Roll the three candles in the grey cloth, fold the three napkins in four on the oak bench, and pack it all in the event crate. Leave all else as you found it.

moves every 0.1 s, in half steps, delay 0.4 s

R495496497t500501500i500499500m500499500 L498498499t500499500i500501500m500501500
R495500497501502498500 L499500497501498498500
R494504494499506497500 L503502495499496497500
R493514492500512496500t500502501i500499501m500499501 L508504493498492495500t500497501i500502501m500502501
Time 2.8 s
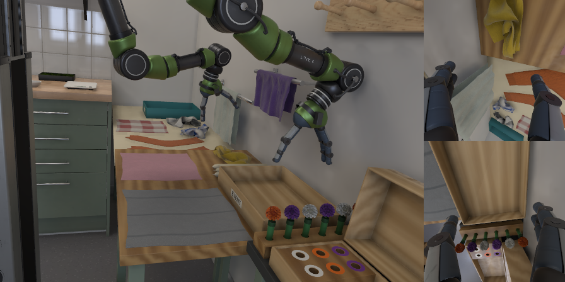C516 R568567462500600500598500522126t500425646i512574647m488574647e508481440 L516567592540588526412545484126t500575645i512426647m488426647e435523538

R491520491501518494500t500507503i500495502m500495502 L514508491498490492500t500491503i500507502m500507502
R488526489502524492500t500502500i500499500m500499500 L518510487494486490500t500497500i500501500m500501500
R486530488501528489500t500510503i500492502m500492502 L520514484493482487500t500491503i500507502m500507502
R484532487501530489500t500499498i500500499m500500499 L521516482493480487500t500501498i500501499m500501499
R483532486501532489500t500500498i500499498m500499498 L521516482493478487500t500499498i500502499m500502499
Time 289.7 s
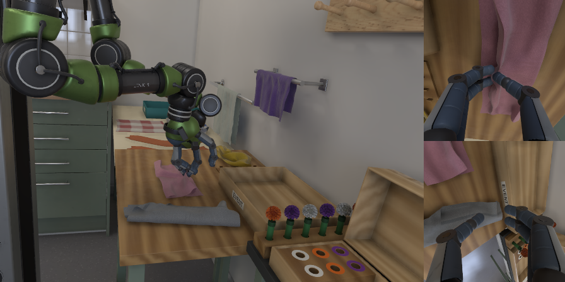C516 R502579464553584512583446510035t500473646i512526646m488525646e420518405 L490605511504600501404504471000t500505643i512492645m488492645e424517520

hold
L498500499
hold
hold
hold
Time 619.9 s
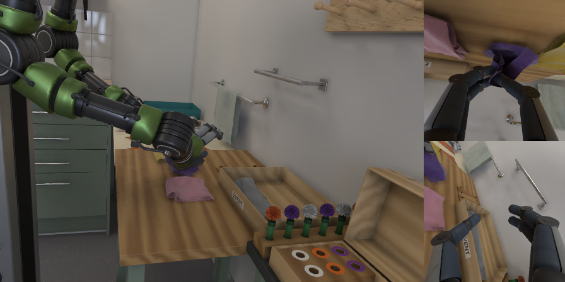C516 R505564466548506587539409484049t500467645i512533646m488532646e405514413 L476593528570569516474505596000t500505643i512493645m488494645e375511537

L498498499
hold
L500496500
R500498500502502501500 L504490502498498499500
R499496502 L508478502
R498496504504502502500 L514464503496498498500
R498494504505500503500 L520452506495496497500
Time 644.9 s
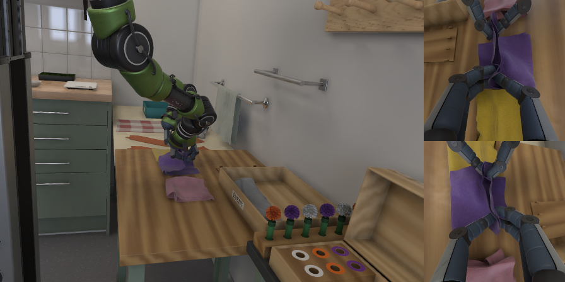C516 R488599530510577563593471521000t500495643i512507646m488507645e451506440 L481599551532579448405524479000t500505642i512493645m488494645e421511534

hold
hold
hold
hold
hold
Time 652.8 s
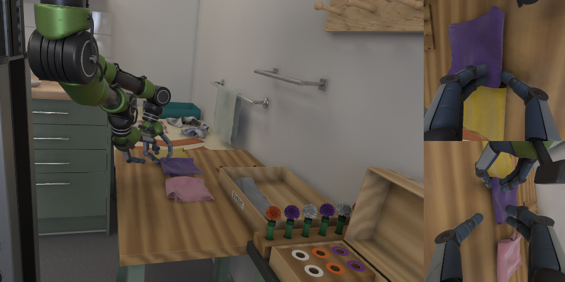C516 R456597522552563557569429515039t500471646i512527647m488528647e430513416 L466608547544588484411541480020t500518645i512481646m488481646e395512513

Lt500499501i500502500m500503500
L501500498
Lt500495498i500504499m500505498
L501502498t500496499m500505499
Lt500497500i500503500m500504499
L500500500t500495498i500504499m500506498
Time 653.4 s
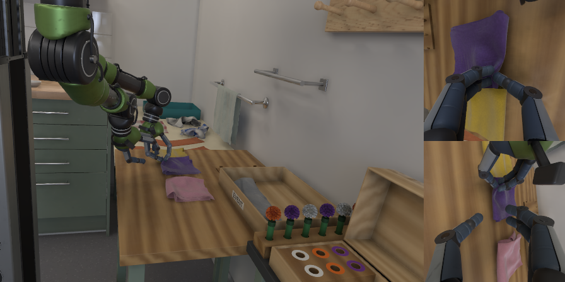C516 R456597523552563557569429515039t500471646i512527647m488528647e430513416 L466608547544588484411541480000t500506641i512492643m488491644e395512513

L500500500t500495498i500505499
Lt500492497i500507498m500508497
L503502499t500492496i500507497
Lt500491496i500508497m500509497
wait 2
L498500499i500508497m500510496
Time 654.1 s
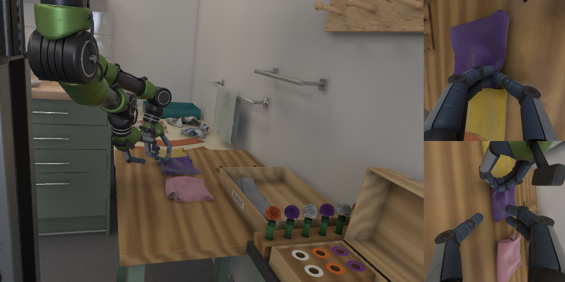C516 R456597523552563557569429515039t500471646i512527647m488528647e430513416 L466609547544588484411541480000t500505642i512493644m488491645e396512514

Lt500490496
hold
Lt500490495
Li500509496
Lt500490495
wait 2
R499502502 L500498500
R499506502 L500494500498500499500
R499508506 L500490500
R499512506 L500488500496502498500
R500514509 L500484500496502498500
R500514509 L500482500495504497500
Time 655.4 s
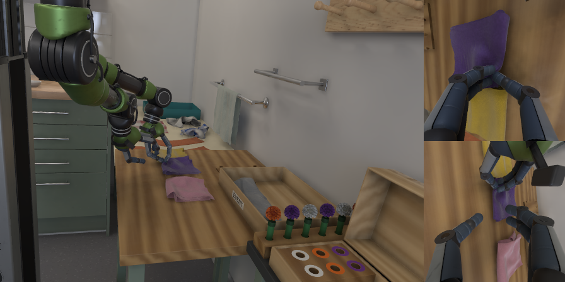C516 R456597523552563557569429515039t500471646i512527647m488528647e430513416 L467609547544588484411541480000t500505642i512493645m488491645e396512514

R500514509 L502478501495504497500
R502512510 L502478501495504497500
R502512508 L503478499493504496500
R502510508 L503480499494502494500
R502508508 L504478500492504494500
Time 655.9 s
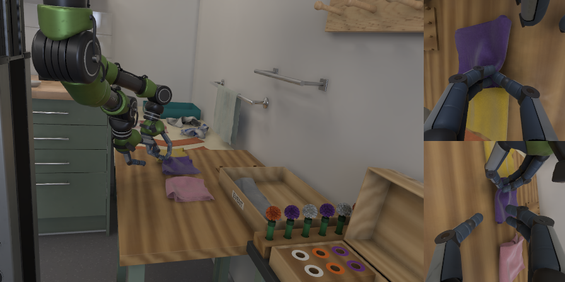C516 R456600524552563557569429515039t500471646i512527647m488528647e431513419 L467606547545587481411542480000t500505642i512493645m488492645e396512513

R502508508 L504478500492504494500
R503508506 L504480502492504494500
R504506505 L504482502492504494500
R504504505 L504486502494504494500
L503488499m500510496
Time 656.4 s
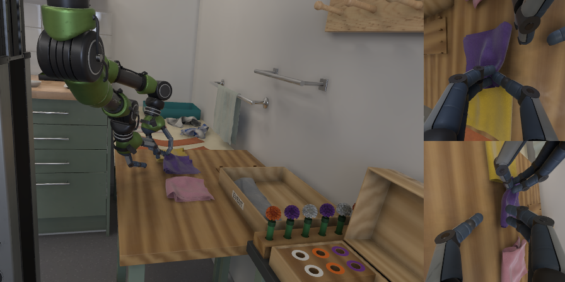C516 R457602527552563557569429515039t500471646i512527647m488528647e431512423 L468601547548585476412544480000t500505642i512493645m488492645e396512513

R502500501
L499496497499500497500
hold
hold
L498500499500500500500
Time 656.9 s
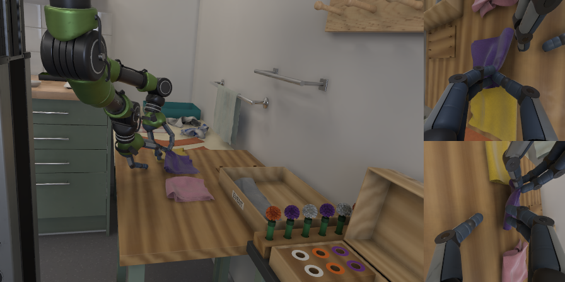C516 R458604528552563557569429515039t500471646i512527647m488528647e432512425 L469598548550581470414546481000t500505642i512493645m488492645e397512513

hold
Rt500499500i500501500m500501500
R502498501499500497500
R505498503502500492500t500498500i500502500m500502500 L499498497
R511498506503500486500m500501500
R514498508503502481500t500498500i500502500m500502500
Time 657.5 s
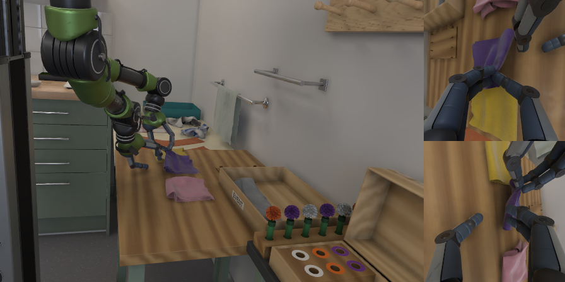C516 R458604528552563557569429515039t500471646i512527647m488528647e432512425 L469598548551580469414547480000t500505642i512493645m488492645e397512513

R517496511505502478500
R520498513505502478500
R522498514504500480500
R525500513503500481500
R526500511502500483500
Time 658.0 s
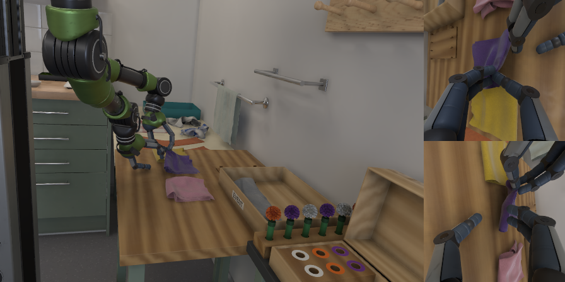C516 R460603530558558557563423514044t500469646i512529647m488530647e432512427 L469598547551581470414547480000t500505642i512493645m488492645e397512513

R524500511503502486500
R522500510
R522500510501500494500
R521500507
R520500506
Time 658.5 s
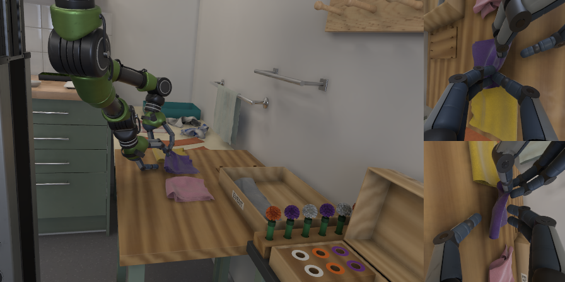C516 R466603533566547559551415512045t500468646i512530647m488530647e432511432 L469598547551581470414547480000t500505642i512493645m488492645e397512513

R517500507
R515500506
R510500503
R506498501
hold
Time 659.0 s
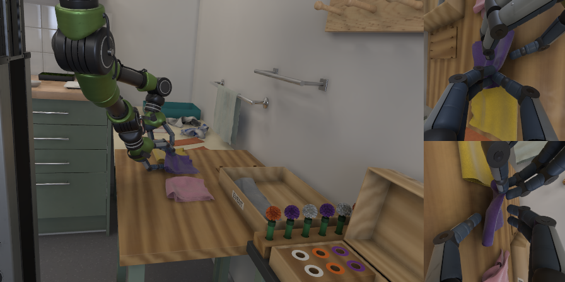C516 R471603535568544559548413511045t500468646i512530647m488530647e433510437 L469598547551581470414547480000t500505642i512493645m488492645e397512513

hold
hold
R502498501t500501500i500499500m500499500
R504498502
R505498503t500505499i500496499m500496499
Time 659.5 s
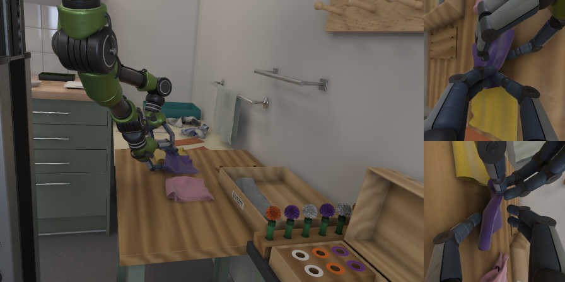C516 R473604536568544559548413511045t500468646i512530647m488530647e434509438 L469598547551581470414547480000t500505642i512493645m488492645e397512513

R506498501t500502500i500498500m500497500
R504498500t500505499i500496499m500496499
Rt500500501i500500501m500499500
Rt500499500i500501500
Rt500501500i500499500
Rt500501500m500499501
